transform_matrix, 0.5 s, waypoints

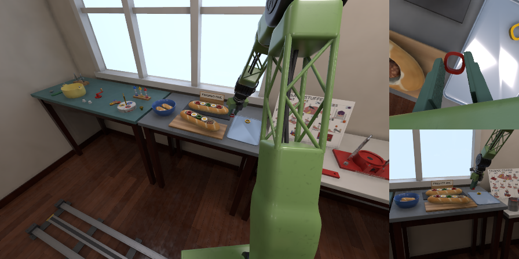R 824 -110 96, 34 5 -94, 16 -99 1, 31. Base. Camera 26 188 620, 78 -6 -62, -7 -100 0
matrix: 0.927 0.160 0.338 0.824 0.152 -0.987 0.050 -0.110 0.342 0.005 -0.940 0.096; gripper: 0.031
base: 0.000 0.000 0.000

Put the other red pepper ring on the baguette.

matrix: 0.733 0.624 0.271 0.813 0.587 -0.781 0.213 -0.005 0.344 0.003 -0.939 0.096; gripper: 0.029
